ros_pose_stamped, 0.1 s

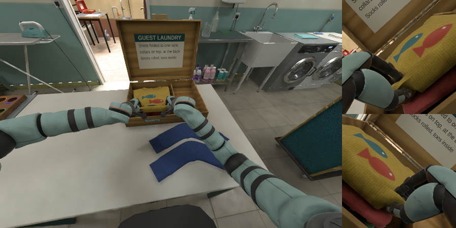R 620 -74 871, 30 16 -94, 95 4 31, 3, tips 14 34 103, 17 49 105, 6 50 105. L 621 78 870, 30 -16 -94, -95 4 -31, 4, tips 14 -34 103, 18 -51 106, 2 -50 105. Base. Head -9 37. Camera 175 -13 1314, 66 -12 -74, -15 -99 3
right_pose: {position: {x: 0.6196, y: -0.0743, z: 0.8713}, orientation: {x: 0.673, y: 0.719, z: 0.164, w: 0.053}}
right_gripper: {position: 0.0029}
right_thumb: {thumb_x: 0.0137, thumb_y: 0.0342, thumb_z: 0.1034}
right_index: {index_x: 0.0174, index_y: 0.0495, index_z: 0.1052}
right_middle: {middle_x: 0.0056, middle_y: 0.0499, middle_z: 0.1053}
left_pose: {position: {x: 0.6212, y: 0.0775, z: 0.8697}, orientation: {x: -0.672, y: 0.720, z: -0.162, w: 0.054}}
left_gripper: {position: 0.0036}
left_thumb: {thumb_x: 0.0145, thumb_y: -0.0341, thumb_z: 0.1030}
left_index: {index_x: 0.0181, index_y: -0.0507, index_z: 0.1055}
left_middle: {middle_x: 0.0021, middle_y: -0.0498, middle_z: 0.1050}
base: {forward: 0.0000, left: 0.0000, turn_left: 0.000}
head: {pan: -0.151, tilt: 0.650}

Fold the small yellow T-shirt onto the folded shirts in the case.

right_pose: {position: {x: 0.6196, y: -0.0745, z: 0.8709}, orientation: {x: 0.673, y: 0.719, z: 0.163, w: 0.053}}
right_gripper: {position: 0.0229}
right_thumb: {thumb_x: 0.0127, thumb_y: 0.0202, thumb_z: 0.1044}
right_index: {index_x: 0.0174, index_y: 0.0585, index_z: 0.1052}
right_middle: {middle_x: 0.0036, middle_y: 0.0579, middle_z: 0.1053}
left_pose: {position: {x: 0.6212, y: 0.0775, z: 0.8694}, orientation: {x: -0.673, y: 0.720, z: -0.161, w: 0.054}}
left_gripper: {position: 0.0227}
left_thumb: {thumb_x: 0.0125, thumb_y: -0.0201, thumb_z: 0.1040}
left_index: {index_x: 0.0181, index_y: -0.0577, index_z: 0.1045}
left_middle: {middle_x: 0.0031, middle_y: -0.0578, middle_z: 0.1050}
base: {forward: 0.0000, left: -0.0001, turn_left: 0.000}
head: {pan: -0.153, tilt: 0.650}
